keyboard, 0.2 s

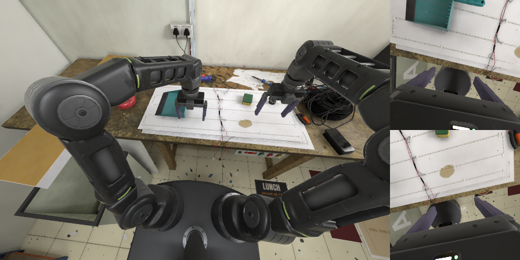R 348 456 399, 0 100 0, 99 0 -10, 110. L -18 509 419, 0 100 0, 99 0 -10, 110. Camera 1522, 0 83 55, 100 0 0

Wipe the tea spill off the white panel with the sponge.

R> x20
